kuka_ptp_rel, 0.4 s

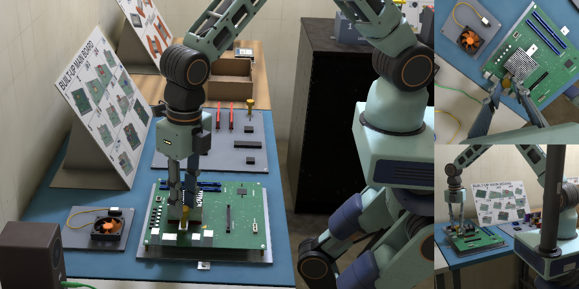R joints -19 39 21 92 -17 52 -103, 474 305 99, 0 1 -100, -50 -86 -1, 31. Torso joints 338. Base. Camera 344 1208 727, 7 -88 -48, -100 -9 3

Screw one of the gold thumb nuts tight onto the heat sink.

PTP_REL {A1 7.06, A2 2.49, A3 10.68, A4 -0.09, A5 -9.06, A6 2.20, A7 -38.88}
GRIP(31.2)
